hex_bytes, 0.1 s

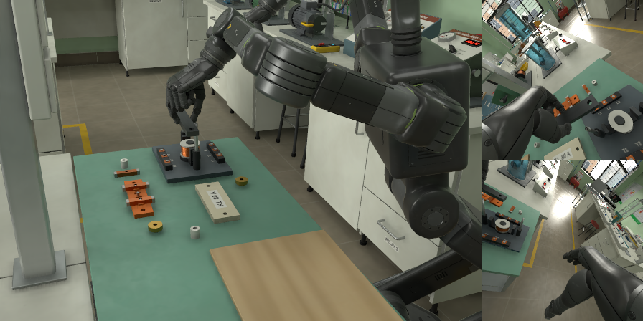R 20 338 1426, 0 100 0, -100 0 0, 96, tips 15 -12 123, 21 106 124, 4 106 125, -13 107 122, -28 104 102. L -118 398 1077, -2 100 -1, 95 2 33, 11, tips 14 -29 124, 15 -64 125, 6 -45 63, -10 -42 56, -22 -42 51. Base. Camera 556, 1 42 91, 100 -2 0

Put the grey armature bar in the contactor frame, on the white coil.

80080080080080080000080080080080080080080080080080080080080080080091286B7FB800800800FFF800800800800800800800800800800800800800800800800800800
